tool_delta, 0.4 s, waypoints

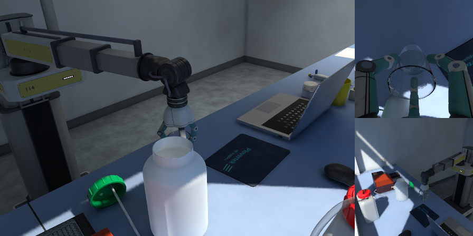R -24 531 812, 0 100 0, 94 0 -33, 63, tips 0 -42 146, 32 19 146, -34 21 146. Camera 593, -3 47 88, 100 7 0

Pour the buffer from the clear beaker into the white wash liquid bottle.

R499500453500500500485t500520495i479488493m522484492
